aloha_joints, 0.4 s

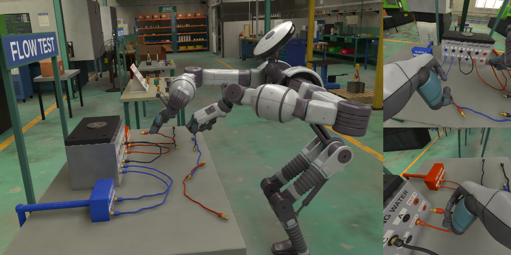R joints 129 12 -97 93 -121 102 2, 832 93 125, 60 25 -76, 6 -96 -27, 0, tips 25 46 134, 28 66 136, 9 56 78. L joints 143 95 -100 134 -107 55 -101, 607 350 200, 20 -52 -83, -93 -37 1, 10, tips 24 -37 133, 26 -79 135, 9 -54 93. Torso joints 315. Base. Camera 756 1872 667, -7 -96 -28, -99 9 -5
[2.500, 1.651, -1.739, 2.339, -1.871, 0.955, -1.762, 0.08, 0.024, -0.037, 0.133, 0.026, -0.079, 0.135, 0.009, -0.054, 0.093, 2.254, 0.209, -1.685, 1.617, -2.117, 1.778, 0.035, 0.00, 0.025, 0.046, 0.134, 0.028, 0.066, 0.136, 0.009, 0.056, 0.078, 0.315, 0.000, 0.000, 0.000]

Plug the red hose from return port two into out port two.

[2.500, 1.652, -1.738, 2.339, -1.869, 0.954, -1.763, 0.09, 0.024, -0.036, 0.134, 0.026, -0.080, 0.135, 0.009, -0.054, 0.092, 2.183, 0.171, -1.715, 1.472, -2.155, 1.741, 0.089, 0.00, 0.025, 0.055, 0.129, 0.030, 0.057, 0.131, 0.009, 0.056, 0.078, 0.315, 0.000, 0.000, 0.000]
